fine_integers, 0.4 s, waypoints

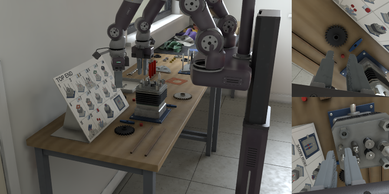R 392 42 210, 0 0 -100, -100 0 0, 17. L 418 264 219, -1 0 -100, 50 -87 0, 26. Base. Camera -159 1514 694, 32 -88 -36, -94 -34 0
39215,4174,20980,-22251,22175,8,1738,41768,26374,21911,30358,8051,-161,2550,0,0,0

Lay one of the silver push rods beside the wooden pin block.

39165,4150,16923,-22249,22173,10,1738,41740,26364,21923,30362,8053,-156,2550,-13,4,0
